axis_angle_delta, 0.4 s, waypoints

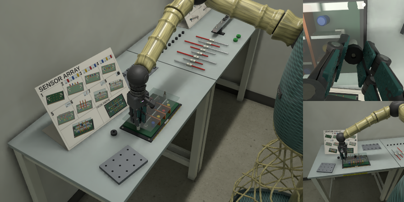R 752 13 81, 0 0 -100, 66 75 1, 25. Camera 549 1049 1058, 11 -76 -64, -99 -15 1

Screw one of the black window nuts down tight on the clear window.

position: 0.0 0.0 0.0; rotation: 0.11 0.00 -0.99 0.4; gripper: 3.9
